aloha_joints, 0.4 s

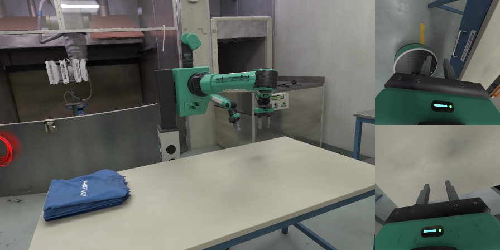R joints 98 61 -114 126 -97 74 -25, 447 -276 970, 0 1 -100, -100 -1 0, 42. L joints 60 53 -92 118 69 -51 71, 452 139 848, 6 -44 -90, 9 -89 44, 32. Torso joints 701. Base. Camera -332 -1657 1383, 20 95 -23, 97 -22 -7
[1.050, 0.925, -1.606, 2.063, 1.200, -0.889, 1.247, 0.29, 1.717, 1.069, -1.991, 2.207, -1.686, 1.290, -0.443, 0.38, 0.701, 0.000, 0.000, 0.000]

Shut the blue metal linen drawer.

[1.062, 0.931, -1.605, 2.074, 1.205, -0.916, 1.250, 0.29, 1.717, 1.070, -1.991, 2.207, -1.686, 1.290, -0.443, 0.38, 0.701, 0.000, 0.000, -0.001]
